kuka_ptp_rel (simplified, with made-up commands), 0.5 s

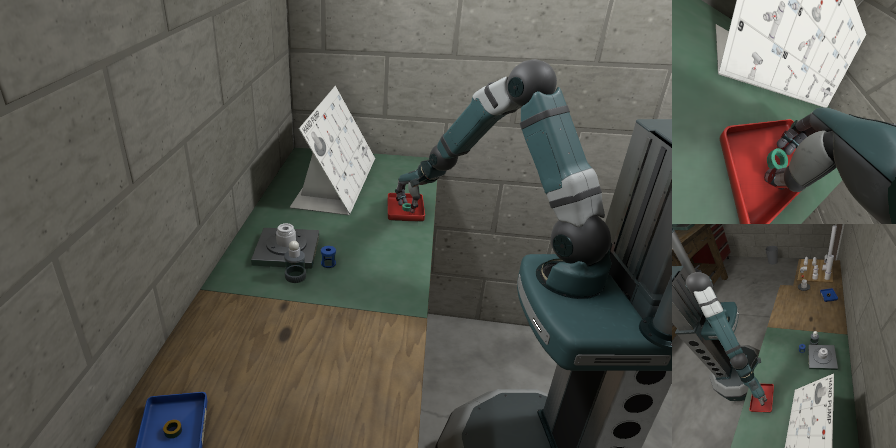R joints 60 30 113 -2 0, 358 -479 781, 2 -3 -100, 50 -86 4, 36, tips 15 22 125, 21 72 126, 4 72 125. Torso joints 485. Base. Camera 566 937 1572, 1 -85 -52, -100 -1 0

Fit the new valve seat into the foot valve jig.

PTP_REL {A1 -0.22, A2 -2.96, A3 -0.03, A4 2.98, A5 0.17}
GRIP(43.2)
SET_thumb({thumb_x -0.2, thumb_y 0.2, thumb_z 0.0})
SET_index({index_x 0.1, index_y 0.4, index_z 0.0})
SET_middle({middle_x 0.0, middle_y 0.6, middle_z 0.0})
